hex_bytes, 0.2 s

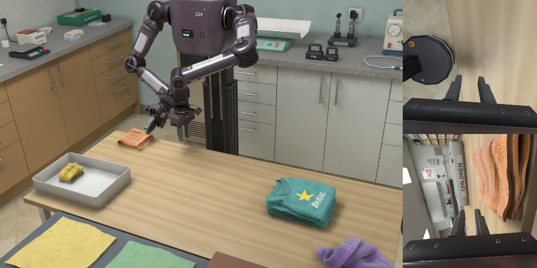R -292 915 1762, -42 27 -86, 12 96 24, 19. L -125 925 1697, 0 100 0, -62 0 -78, 32. Base. Camera 985, -2 47 88, 100 5 0

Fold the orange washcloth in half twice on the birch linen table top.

87B81080983B7FF804D47800800800800800800B50800800800
